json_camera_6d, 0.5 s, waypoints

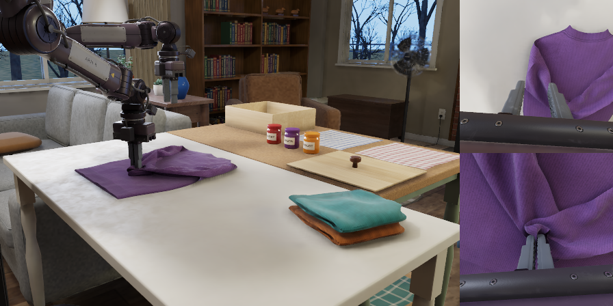R -268 32 1205, 0 97 26, 94 9 -34, 3. L -193 -176 1368, 0 97 25, 62 19 -76, 34. Base. Camera 367, 0 -97 -26
{"right": {"position": [-0.268, 0.032, 1.205], "rotation": [0.349, -0.241, 0.906, 0.937, 0.092, -0.337], "gripper": 0.003}, "left": {"position": [-0.193, -0.176, 1.368], "rotation": [0.783, -0.155, 0.602, 0.621, 0.194, -0.759], "gripper": 0.034}, "base": [0.000, 0.000, 0.000]}

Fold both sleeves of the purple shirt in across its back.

{"right": {"position": [-0.268, 0.032, 1.205], "rotation": [0.344, -0.239, 0.908, 0.939, 0.092, -0.332], "gripper": 0.025}, "left": {"position": [-0.193, -0.176, 1.368], "rotation": [0.783, -0.155, 0.602, 0.621, 0.194, -0.759], "gripper": 0.034}, "base": [0.000, 0.000, 0.000]}
